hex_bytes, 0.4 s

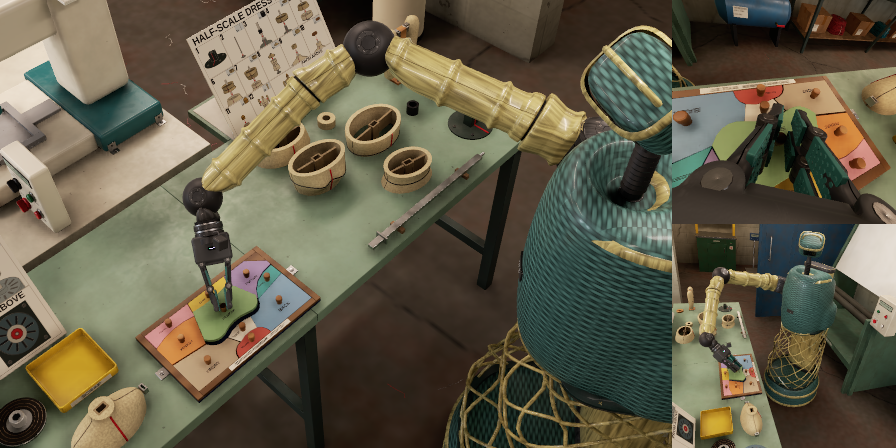R -276 1354 945, 17 62 -76, -97 -1 -23, 14. Camera 2176, -2 76 65, 100 2 0

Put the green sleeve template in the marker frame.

7ED7F082A8147FD802FFF
